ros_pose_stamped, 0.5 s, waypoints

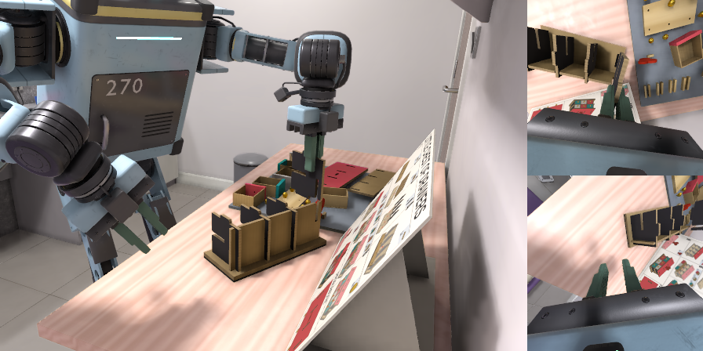R 529 -251 125, 5 57 -82, 8 81 58, 26. L 562 106 173, 1 0 -100, 14 99 0, 5. Base. Camera 1037 -539 426, -65 68 -33, 72 70 3
right_pose: {position: {x: 0.5288, y: -0.2508, z: 0.1253}, orientation: {x: 0.046, y: 0.952, z: 0.301, w: 0.013}}
right_gripper: {position: 0.0264}
left_pose: {position: {x: 0.5618, y: 0.1061, z: 0.1731}, orientation: {x: 0.068, y: 0.998, z: 0.000, w: 0.003}}
left_gripper: {position: 0.0053}
base: {forward: 0.0000, left: 0.0000, turn_left: 0.000}

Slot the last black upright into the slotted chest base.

right_pose: {position: {x: 0.5289, y: -0.2510, z: 0.1255}, orientation: {x: 0.042, y: 0.954, z: 0.297, w: 0.014}}
left_pose: {position: {x: 0.5620, y: 0.1059, z: 0.1325}, orientation: {x: 0.068, y: 0.998, z: -0.003, w: 0.004}}
left_gripper: {position: 0.0001}
base: {forward: -0.0007, left: 0.0003, turn_left: 0.000}
